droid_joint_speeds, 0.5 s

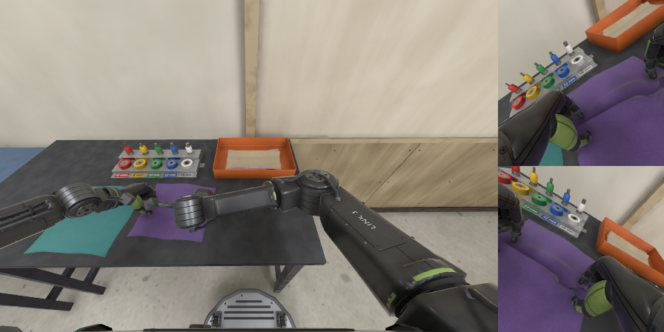R joints 69 -8 -96 93 -148 91 -71, 395 173 865, 1 15 -99, 100 -6 0, 14, tips 15 26 124, 15 67 125, 6 43 71, -10 41 64, -21 39 57. L joints 56 86 -80 117 59 -35 42, 415 352 865, -3 -15 -99, -100 9 1, 15, tips 16 -25 125, 15 -66 125, 7 -43 71, -10 -41 63, -21 -39 57. Torso joints 425. Base. Head 0 46. Camera 101 3 1396, 70 0 -72, 0 -100 0

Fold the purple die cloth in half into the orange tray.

[0.00, 0.00, 0.00, 0.00, 0.01, 0.00, 0.00, 1.00, -0.001, 0.011, -0.001, 0.001, -0.012, -0.001, 0.000, -0.002, -0.010, 0.002, 0.000, -0.009, 0.002, 0.002, -0.006, 0.00, 0.00, 0.00, 0.00, 0.03, 0.00, -0.01, 1.00, 0.000, -0.012, -0.003, 0.001, 0.011, -0.003, 0.002, 0.000, -0.010, 0.000, 0.000, -0.008, 0.001, -0.002, -0.008, 0.000, 0.000, 0.000, 0.000, 0.00, 0.00]
